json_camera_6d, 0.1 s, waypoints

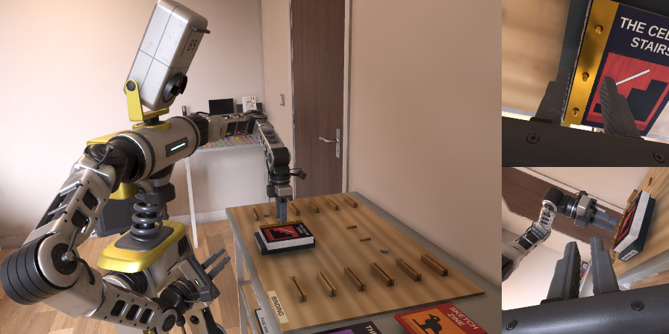R -70 222 904, 58 -42 69, 58 82 1, 13. L 104 167 1243, 6 96 28, 22 26 -94, 32. Base. Camera 604, -5 -96 -27
{"right": {"position": [-0.070, 0.222, 0.904], "rotation": [0.571, -0.392, -0.721, 0.577, 0.817, 0.013], "gripper": 0.013}, "left": {"position": [0.104, 0.167, 1.243], "rotation": [0.975, -0.111, 0.193, 0.216, 0.258, -0.942], "gripper": 0.032}, "base": [0.000, 0.000, 0.000]}

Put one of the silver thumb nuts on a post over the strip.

{"right": {"position": [-0.070, 0.222, 0.905], "rotation": [0.572, -0.392, -0.721, 0.577, 0.817, 0.013], "gripper": 0.013}, "left": {"position": [0.115, 0.140, 1.239], "rotation": [0.944, -0.140, 0.298, 0.325, 0.244, -0.914], "gripper": 0.038}, "base": [0.000, 0.000, 0.000]}
